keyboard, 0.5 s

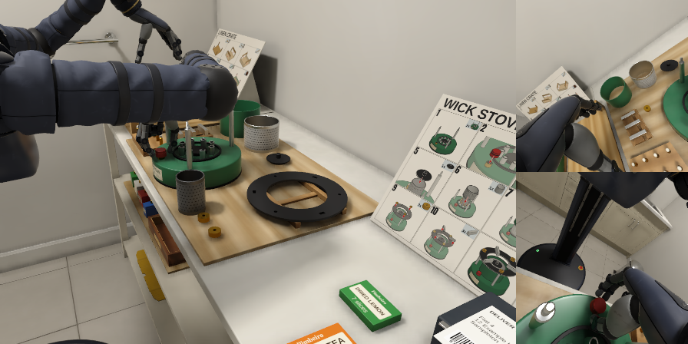R -234 393 935, 2 100 -1, -96 2 -28, 30, tips 15 24 124, 24 69 125, 7 69 125, -10 40 66, -21 40 59. L -276 215 1178, 0 100 0, -85 0 -53, 96, tips 15 12 123, 21 -106 124, 4 -106 125, -13 -107 122, -28 -104 102. Base. Camera 479, 1 43 90, 100 -2 0

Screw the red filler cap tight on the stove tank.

R> x9 thumb 0 4 0 index 0 -5 0 middle 0 -5 0
